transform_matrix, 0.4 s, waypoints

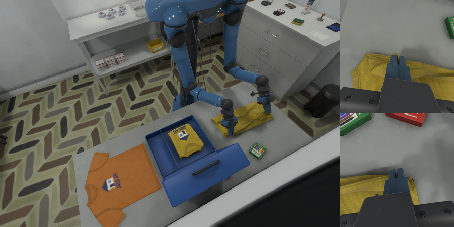R 625 -124 831, 52 -3 -85, -6 -100 0, 3. L 639 174 879, 67 -4 -74, -6 -100 0, 4. Base. Camera 875 -653 1823, -51 21 -83, 48 87 -8
right matrix: 0.851 -0.065 0.522 0.625 -0.056 -0.998 -0.032 -0.124 0.523 -0.003 -0.852 0.831; gripper: 0.003
left matrix: 0.741 -0.061 0.669 0.639 -0.047 -0.998 -0.039 0.174 0.670 -0.003 -0.742 0.879; gripper: 0.004
base: 0.000 0.000 0.000

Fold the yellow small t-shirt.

right matrix: 0.778 -0.066 0.625 0.607 -0.050 -0.998 -0.043 -0.124 0.627 0.002 -0.779 0.819; gripper: 0.000
left matrix: 0.700 -0.061 0.711 0.603 -0.045 -0.998 -0.041 0.178 0.713 -0.003 -0.702 0.849; gripper: 0.006
